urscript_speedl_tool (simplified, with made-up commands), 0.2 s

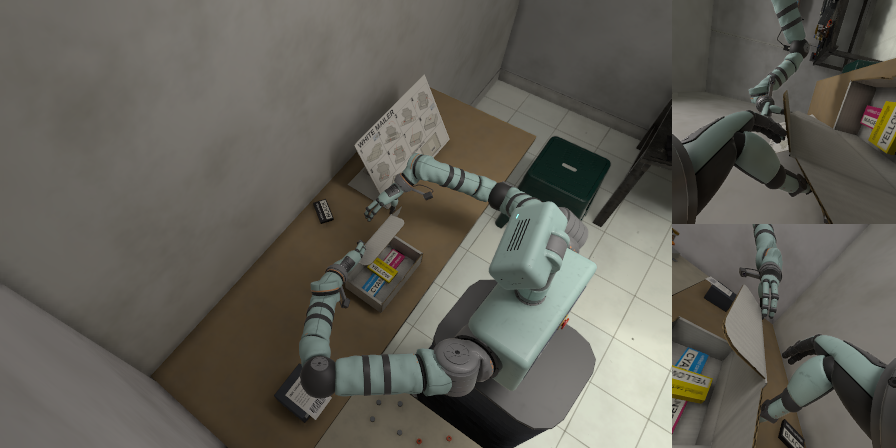R 62 1333 833, -28 94 -20, -84 -35 -41, 76, tips 13 -5 105, 18 84 105, 4 84 105. L -31 1328 690, -3 75 66, -71 45 -54, 65, tips 12 -1 105, 18 -79 105, 4 -78 105. Base. Camera 1542, -5 86 52, 100 6 0

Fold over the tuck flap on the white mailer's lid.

right: speedl(in_tool([-0.020, -0.017, -0.122, -0.32, -0.10, -0.38]), a=5)
right: rq_move(13)
right: set_thumb([0.000, 0.000, 0.000])
right: set_index([0.000, 0.000, 0.000])
right: set_middle([0.000, 0.000, 0.000])
left: speedl(in_tool([-0.055, 0.009, -0.096, 0.03, 0.01, -0.03]), a=5)
left: rq_move(12)
left: set_thumb([0.000, 0.000, 0.000])
left: set_index([0.000, 0.002, 0.002])
left: set_middle([0.000, 0.000, 0.000])
set_base([0.000, 0.000, 0.00])
